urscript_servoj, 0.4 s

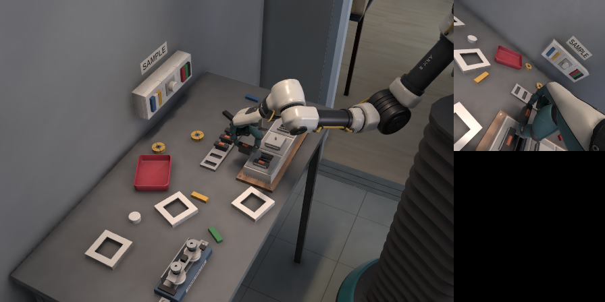R joints 23 9 87 -20 -85 49, 527 -371 101, 1 0 -100, 60 -80 1, 26, tips 15 18 124, 14 73 125, 7 44 63, -10 42 56, -22 42 51. Torso joints 440. Base. Camera 1017 541 1042, -31 -66 -68, -90 43 0
servoj([0.4012, 0.1574, 1.5193, -0.3455, -1.4878, 0.8480])
rq_move(187)
set_thumb([0.015, 0.018, 0.124])
set_index([0.014, 0.073, 0.125])
set_middle([0.007, 0.044, 0.063])
set_ring([-0.010, 0.042, 0.056])
set_little([-0.022, 0.042, 0.051])
set_torso([0.440])
set_base([0.000, 0.000, 0.0000])

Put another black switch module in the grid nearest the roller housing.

servoj([0.2783, 0.0865, 1.6981, -0.4125, -1.5521, 0.8354])
rq_move(227)
set_thumb([0.016, 0.034, 0.121])
set_index([0.016, 0.059, 0.122])
set_middle([0.007, 0.045, 0.063])
set_little([-0.021, 0.041, 0.052])
set_base([0.000, 0.000, -0.0002])
